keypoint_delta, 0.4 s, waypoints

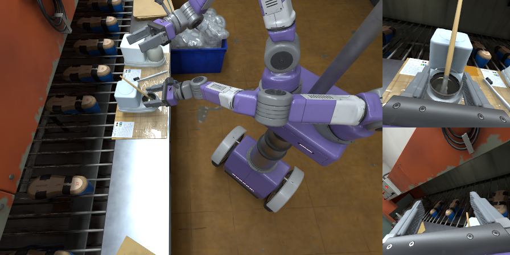R -174 503 583, -80 3 -61, -56 36 75, 94. L -171 741 539, -95 31 3, 3 0 100, 63. Camera 838, 1 88 47, 100 -1 0

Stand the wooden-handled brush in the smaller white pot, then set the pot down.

R500500499500500501500500501 L501541505500498489501499508
